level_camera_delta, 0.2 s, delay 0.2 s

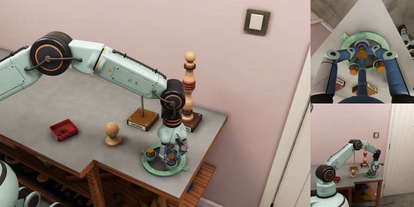R 42 707 692, 0 100 0, -98 0 20, 17, tips 0 -16 146, 14 8 146, -15 9 146. Base. Camera 1496, -1 57 82, 100 2 0

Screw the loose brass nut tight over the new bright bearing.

R500503499500500500485t500520489i475486483m525486483 B500500500
